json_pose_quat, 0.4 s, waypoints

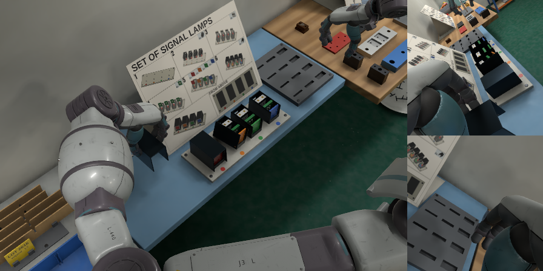R 592 -395 161, 0 0 -100, 100 -2 0, 62, tips 22 17 153, 30 99 154, 6 99 155. L 720 271 158, 1 -4 -100, -1 100 -4, 49, tips 21 -23 153, 30 -92 155, 6 -93 154. Base. Camera 62 722 1173, 44 -44 -78, -71 -71 0
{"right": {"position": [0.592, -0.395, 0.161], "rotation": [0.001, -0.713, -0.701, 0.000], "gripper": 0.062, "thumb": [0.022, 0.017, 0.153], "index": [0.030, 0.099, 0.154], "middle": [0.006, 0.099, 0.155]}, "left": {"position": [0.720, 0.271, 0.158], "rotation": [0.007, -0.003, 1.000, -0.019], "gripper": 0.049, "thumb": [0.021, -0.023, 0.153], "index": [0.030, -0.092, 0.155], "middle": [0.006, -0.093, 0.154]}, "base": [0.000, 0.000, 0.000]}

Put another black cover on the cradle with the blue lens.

{"right": {"rotation": [0.000, -0.713, -0.701, 0.000]}, "left": {"position": [0.663, 0.196, 0.157], "rotation": [0.004, 0.002, 1.000, -0.022], "gripper": 0.034, "thumb": [0.023, -0.041, 0.150], "index": [0.030, -0.080, 0.153], "middle": [0.006, -0.087, 0.153]}}
